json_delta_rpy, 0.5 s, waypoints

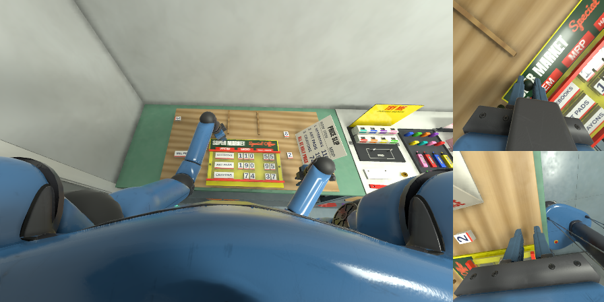R 313 -371 889, 0 0 -100, -100 0 0, 24. L 568 37 892, 16 -28 -95, -88 -48 -1, 20. Base. Camera 93 2 1667, 44 1 -90, 3 -100 0

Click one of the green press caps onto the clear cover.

{"right": {"position": {"x": -0.2, "y": -0.2, "z": 0.0}}, "left": {"position": {"x": -90.9, "y": -182.6, "z": 0.2}, "rotation": {"roll": -0.5, "pitch": 0.0, "yaw": -10.2}, "grip": 0.11}, "base": {"forward": -0.1, "left": 0.1, "turn_left": 0.0}}
